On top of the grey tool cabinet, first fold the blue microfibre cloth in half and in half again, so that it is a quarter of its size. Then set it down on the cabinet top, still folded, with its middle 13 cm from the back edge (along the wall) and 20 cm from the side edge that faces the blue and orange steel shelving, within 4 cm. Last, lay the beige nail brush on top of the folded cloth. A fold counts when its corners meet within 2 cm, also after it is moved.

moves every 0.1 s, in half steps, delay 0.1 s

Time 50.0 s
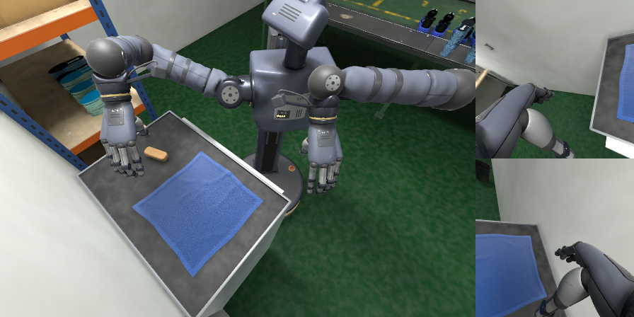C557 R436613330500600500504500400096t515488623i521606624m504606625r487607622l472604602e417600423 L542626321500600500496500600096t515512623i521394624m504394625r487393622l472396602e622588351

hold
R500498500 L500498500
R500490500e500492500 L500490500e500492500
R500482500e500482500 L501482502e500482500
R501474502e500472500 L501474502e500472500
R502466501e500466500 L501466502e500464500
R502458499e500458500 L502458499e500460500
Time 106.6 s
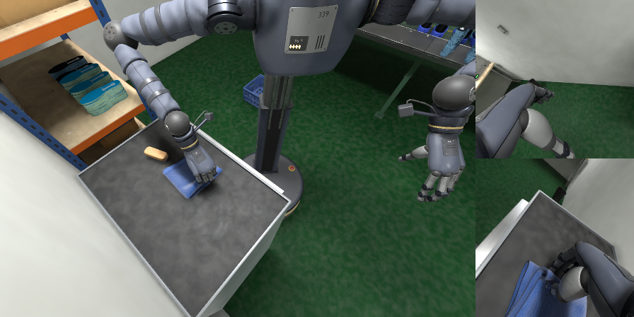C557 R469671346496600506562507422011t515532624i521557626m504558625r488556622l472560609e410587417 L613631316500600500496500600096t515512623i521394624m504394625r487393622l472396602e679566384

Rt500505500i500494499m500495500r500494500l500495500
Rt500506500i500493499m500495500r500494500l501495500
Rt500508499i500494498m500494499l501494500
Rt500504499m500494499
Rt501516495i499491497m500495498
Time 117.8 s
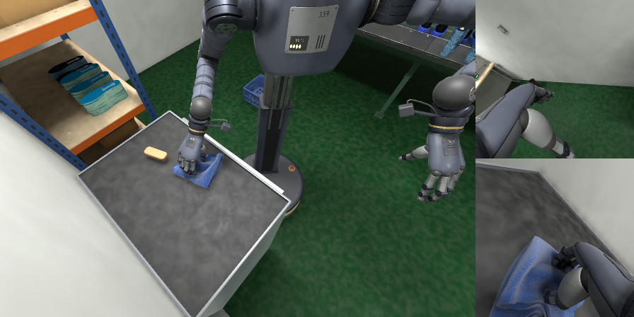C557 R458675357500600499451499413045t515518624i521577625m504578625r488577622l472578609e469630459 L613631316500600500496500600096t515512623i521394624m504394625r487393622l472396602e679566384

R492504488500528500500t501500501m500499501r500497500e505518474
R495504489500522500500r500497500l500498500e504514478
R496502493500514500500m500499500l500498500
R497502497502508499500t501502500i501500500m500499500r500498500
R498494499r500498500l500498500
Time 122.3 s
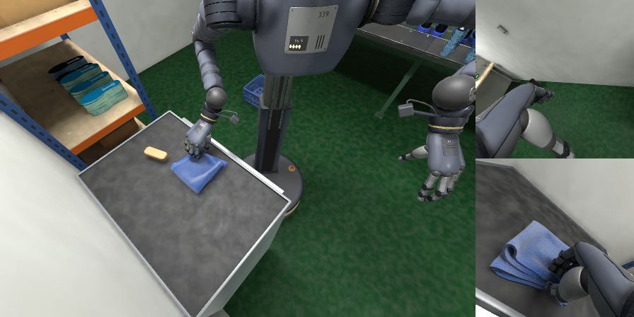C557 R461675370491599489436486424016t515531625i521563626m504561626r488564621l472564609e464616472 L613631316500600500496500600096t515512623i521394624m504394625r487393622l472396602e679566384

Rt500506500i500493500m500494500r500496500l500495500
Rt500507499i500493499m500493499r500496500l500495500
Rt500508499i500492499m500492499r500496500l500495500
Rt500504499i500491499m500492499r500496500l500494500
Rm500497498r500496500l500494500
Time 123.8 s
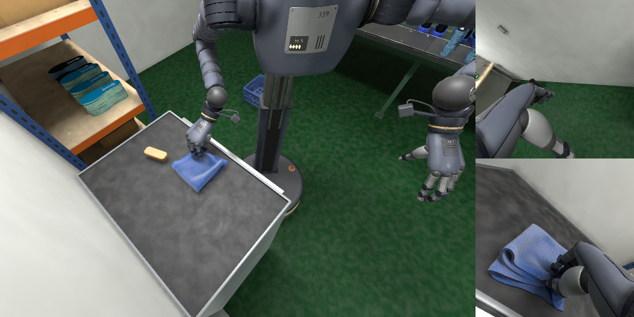C557 R460673370488598487437482424001t516537625i522554626m502552627r488547621l473549609e465615473 L613631316500600500496500600096t515512623i521394624m504394625r487393622l472396602e679566384

R496480495490500509500
hold
Rt504544476i496473488
hold
Ri496473487m504485492
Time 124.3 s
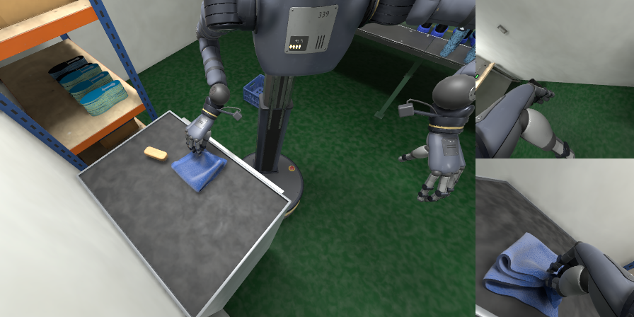C557 R460668368482596479439473426001t516538625i522555627m501551627r488547621l473549609e468614475 L613631316500600500496500600096t515512623i521394624m504394625r487393622l472396602e679566384

Rt505545475i497472487
R501502502501500498500m504484492
R500510506506502492500m502484491
R498518509509502489500
R498520507513500488500
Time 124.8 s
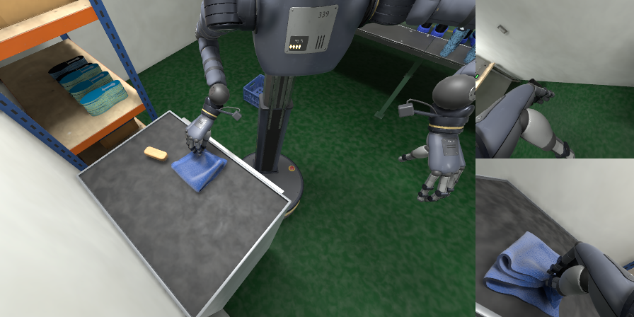C557 R460670369485597482437477426000t516537626i521554627m502551627r488547621l473549609e466614475 L613631316500600500496500600096t515512623i521394624m504394625r487393622l472396602e679566384

R499518504513500488500
R501510502
R501504502i497473487
R502502501502500499500
hold
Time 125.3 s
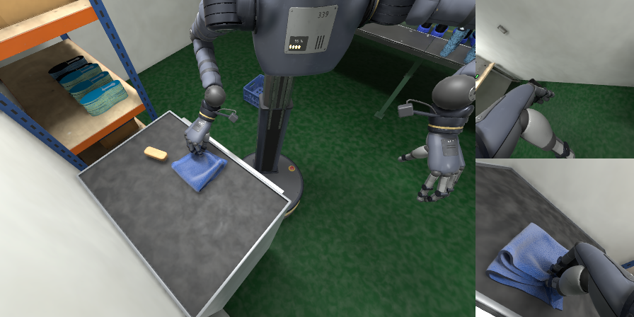C557 R460673370491599489436486424000t516537626i521554627m503551627r488547621l473549609e463614473 L613631316500600500496500600096t515512623i521394624m504394625r487393622l472396602e679566384

R500500500
hold
hold
Rt503536482i497481491m502491494r499505501l498505501
R502498501t500510495i499500498m501507498r499517502l497514501
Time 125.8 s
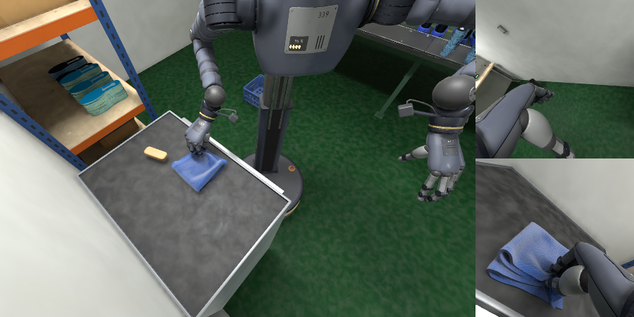C557 R460673371492599489436486424000t517537626i522554627m503551627r488547621l473549609e463615473 L613631316500600500496500600096t515512623i521394624m504394625r487393622l472396602e679566384

R503498503t498486499i499517499m501517499r499525500l498524501
R504500505t497480499i497519499m501520499r500519500l501523499
R505500505t498478499i497518498m501520499r501509499l502514499
R506500507t499489499i499508499m500510499r501506499l502506499
R507500509499500502500t500498500i500501500m500503500
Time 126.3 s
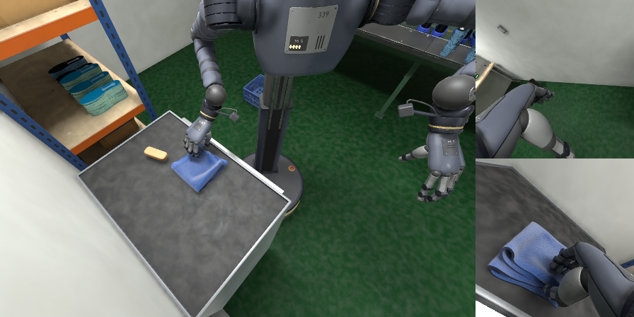C557 R461673371492599489436486424037t515521624i521573626m504572626r487571622l472575610e464614474 L613631316500600500496500600096t515512623i521394624m504394625r487393622l472396602e679566384

R508500508497500503500m500499500r500503500
R509500510497500503500
R509500510497500503500t500501500m500499500
R511500511497500503500t500501500
R514500515497500503500e519486516
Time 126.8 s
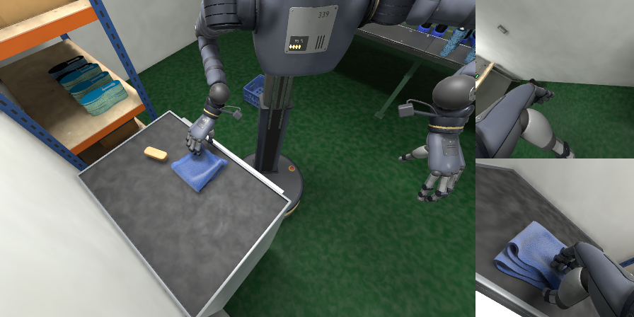C557 R463673374489599487436483425041t515519624i521574626m504575625r488575622l472577610e469612477 L613631316500600500496500600096t515512623i521394624m504394625r487393622l472396602e679566384

R515500517497500503500e513482515
R515498517495500504500e508480514
R513492515493500506500e508480514
R510486512491500507500e508480514
R503478503488500510500e501484510
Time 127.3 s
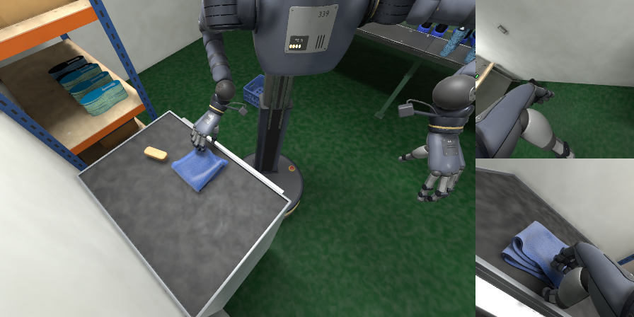C557 R467672378485597482437476426040t515519624i521575626m504574625r488575622l472577610e472607481 L613631316500600500496500600096t515512623i521394624m504394625r487393622l472396602e679565384

R495470495485500513500e489486505
R493476491488500510500e490494501
Re494498500
hold
hold
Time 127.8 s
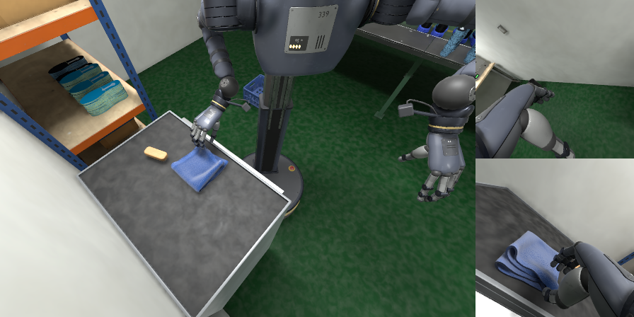C557 R466667377478594474439466428040t515519624i521574626m504574625r488575622l472577610e471605482 L613631316500600500496500600096t515512623i521394624m504394625r487393622l472396602e679566384

R502500479
R506498455
R507498444504500499500
R507498448
R507498457503500497500e491548459
